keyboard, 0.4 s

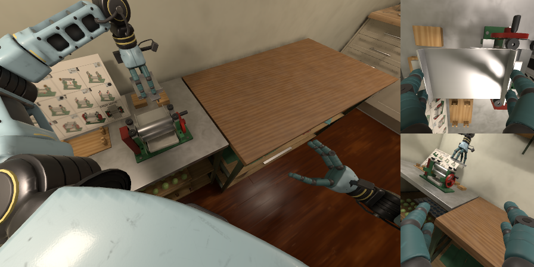R 350 427 173, -79 1 61, 54 -44 71, 112, tips 18 -65 131, 19 65 131, -19 65 131, -19 -65 131. L -222 323 447, 0 100 -1, 50 -1 -87, 112, tips 19 70 127, 19 -72 127, -19 -72 127, -19 71 128. Base. Head 23 56. Camera 560, 0 84 55, 100 0 0

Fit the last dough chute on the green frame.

R> a3 r3 s5 L> a3 r2 s5 B -75 -3 5.1
